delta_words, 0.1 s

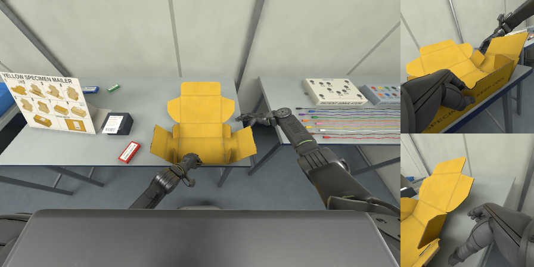R 225 608 442, -72 62 -31, -31 11 94, 81, tips 13 -10 103, 18 89 104, 3 90 105, -11 90 102, -24 87 86. L -3 625 230, 49 86 12, -18 23 -96, 0, tips 15 -33 104, 18 -43 106, 4 -42 103, -11 -39 102, -23 -40 92. Base. Head 0 57. Camera 1451, 0 84 54, 100 0 0

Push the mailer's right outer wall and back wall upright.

R right 0 tipaway 0t500501500i500499500m500500500r500500500l500501500 L left 1 away 11 tipnear 13t504462474i496528484m500506496r502507496l500500500 B500500500
